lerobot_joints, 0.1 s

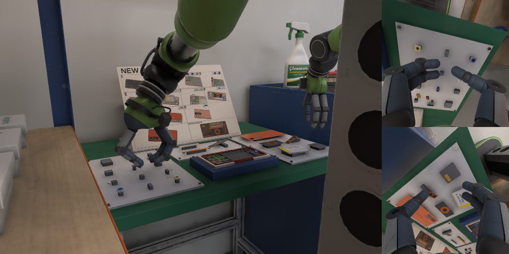R joints 13 -32 109 -17 -40 -153, 297 -291 87, 0 0 -100, -87 50 0, 65, tips 0 -42 146, 12 40 147, -12 40 147. L joints -11 -23 98 -38 -90 -66, 274 252 51, -1 1 -100, -13 99 1, 19, tips 0 19 130, 12 -17 130, -12 -17 131. Torso joints 824. Base. Camera -282 428 271, 87 -44 -23, -46 -89 -2
{"right_j1.pos": 12.8, "right_j2.pos": -31.9, "right_j3.pos": 109.3, "right_j4.pos": -17.2, "right_j5.pos": -39.8, "right_j6.pos": -153.2, "right_grip.pos": 51, "right_thumb_x.pos": 0.0, "right_thumb_y.pos": -41.8, "right_thumb_z.pos": 145.6, "right_index_x.pos": 11.5, "right_index_y.pos": 40.3, "right_index_z.pos": 146.7, "right_middle_x.pos": -11.5, "right_middle_y.pos": 40.2, "right_middle_z.pos": 146.7, "left_j1.pos": -11.1, "left_j2.pos": -22.8, "left_j3.pos": 97.5, "left_j4.pos": -37.9, "left_j5.pos": -90.2, "left_j6.pos": -66.4, "left_grip.pos": 15, "left_thumb_x.pos": 0.0, "left_thumb_y.pos": 19.0, "left_thumb_z.pos": 130.0, "left_index_x.pos": 11.5, "left_index_y.pos": -17.4, "left_index_z.pos": 130.3, "left_middle_x.pos": -11.5, "left_middle_y.pos": -17.1, "left_middle_z.pos": 130.6, "t1.pos": 824.2, "forward.pos": 0.0, "left.pos": 0.0, "turn_left.pos": 0.0}

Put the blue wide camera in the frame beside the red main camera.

{"right_j1.pos": 12.8, "right_j2.pos": -31.9, "right_j3.pos": 109.2, "right_j4.pos": -17.3, "right_j5.pos": -39.8, "right_j6.pos": -153.1, "right_grip.pos": 52, "right_thumb_x.pos": 0.0, "right_thumb_y.pos": -42.1, "right_thumb_z.pos": 145.6, "right_index_x.pos": 11.5, "right_index_y.pos": 40.1, "right_index_z.pos": 146.7, "right_middle_x.pos": -11.5, "right_middle_y.pos": 40.4, "right_middle_z.pos": 146.4, "left_j1.pos": 1.5, "left_j2.pos": -23.4, "left_j3.pos": 97.5, "left_j4.pos": -42.6, "left_j5.pos": -84.2, "left_j6.pos": -72.5, "left_grip.pos": 15, "left_thumb_x.pos": 0.0, "left_thumb_y.pos": 18.9, "left_thumb_z.pos": 130.0, "left_index_x.pos": 11.5, "left_index_y.pos": -17.1, "left_index_z.pos": 130.2, "left_middle_x.pos": -11.5, "left_middle_y.pos": -16.9, "left_middle_z.pos": 130.4, "t1.pos": 824.2, "forward.pos": 0.0, "left.pos": -0.1, "turn_left.pos": 0.0}
